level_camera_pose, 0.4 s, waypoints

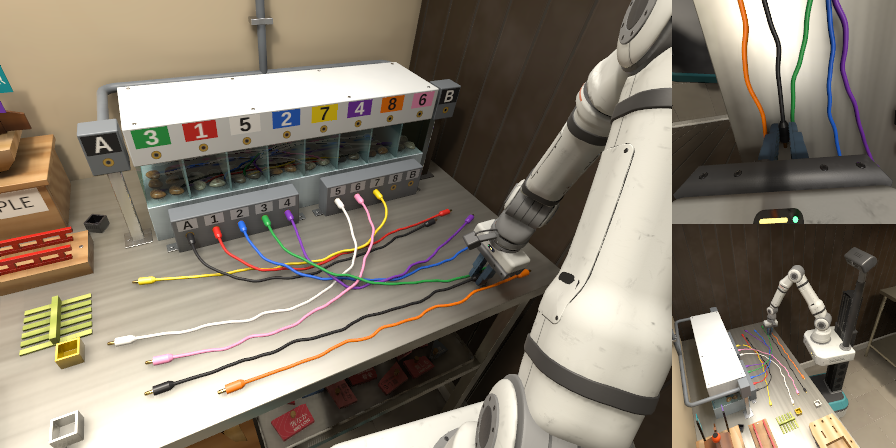R 351 599 544, -6 99 13, -40 -14 91, 13. Base. Camera 615, 5 65 75, 100 -7 0
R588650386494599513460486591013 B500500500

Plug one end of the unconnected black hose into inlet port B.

R585640394493599510441488580000
